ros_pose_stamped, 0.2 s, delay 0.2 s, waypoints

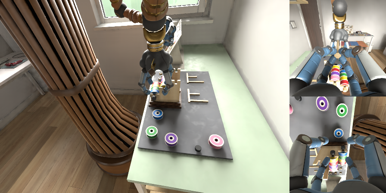R 420 -186 209, -1 0 -100, -67 74 1, 83, tips 0 -52 179, 51 0 179, 0 51 179, -52 0 179. L 441 34 338, -4 -100 -2, -71 2 71, 16, tips 0 17 178, 18 0 179, 0 -18 178, -18 0 179. Base. Camera 470 -690 602, -17 73 -66, 99 13 -11
right_pose: {position: {x: 0.4198, y: -0.1856, z: 0.2094}, orientation: {x: 0.357, y: -0.934, z: -0.003, w: 0.002}}
right_gripper: {position: 0.0834}
right_thumb: {thumb_x: 0.0000, thumb_y: -0.0516, thumb_z: 0.1792}
right_index: {index_x: 0.0514, index_y: 0.0002, index_z: 0.1792}
right_middle: {middle_x: 0.0003, middle_y: 0.0514, middle_z: 0.1790}
right_ring: {ring_x: -0.0518, ring_y: -0.0002, ring_z: 0.1788}
left_pose: {position: {x: 0.4406, y: 0.0342, z: 0.3381}, orientation: {x: 0.654, y: -0.288, z: 0.254, w: 0.652}}
left_gripper: {position: 0.0158}
left_thumb: {thumb_x: 0.0000, thumb_y: 0.0172, thumb_z: 0.1781}
left_index: {index_x: 0.0177, index_y: -0.0004, index_z: 0.1787}
left_middle: {middle_x: 0.0002, middle_y: -0.0181, middle_z: 0.1785}
left_ring: {ring_x: -0.0175, ring_y: -0.0002, ring_z: 0.1786}
base: {forward: 0.0000, left: 0.0000, turn_left: 0.000}

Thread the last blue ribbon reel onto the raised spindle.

right_pose: {position: {x: 0.4127, y: -0.1943, z: 0.1123}, orientation: {x: 0.357, y: -0.934, z: -0.001, w: -0.001}}
right_gripper: {position: 0.0837}
right_thumb: {thumb_x: 0.0000, thumb_y: -0.0522, thumb_z: 0.1791}
right_index: {index_x: 0.0515, index_y: 0.0002, index_z: 0.1791}
right_middle: {middle_x: 0.0003, middle_y: 0.0515, middle_z: 0.1789}
right_ring: {ring_x: -0.0520, ring_y: -0.0003, ring_z: 0.1787}
left_pose: {position: {x: 0.4398, y: 0.0341, z: 0.3385}, orientation: {x: 0.653, y: -0.287, z: 0.254, w: 0.653}}
left_gripper: {position: 0.0012}
left_thumb: {thumb_x: 0.0000, thumb_y: 0.0025, thumb_z: 0.1694}
left_index: {index_x: -0.0061, index_y: -0.0004, index_z: 0.1646}
left_middle: {middle_x: 0.0002, middle_y: 0.0047, middle_z: 0.1645}
left_ring: {ring_x: 0.0063, ring_y: -0.0001, ring_z: 0.1646}
base: {forward: 0.0000, left: -0.0007, turn_left: 0.000}
